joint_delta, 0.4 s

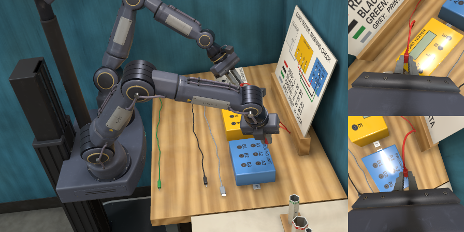R joints -5 35 -14 73 6 57 97, 612 -236 140, 27 26 -93, 93 -33 18, 11. L joints -4 29 3 98 -6 23 129, 583 117 127, 50 -34 -80, -77 -59 -23, 11. Torso joints 494. Camera 397 -1169 1003, -6 79 -61, 99 -3 -13

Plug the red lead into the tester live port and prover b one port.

R580368586735693353429489 L546456599712600145568489
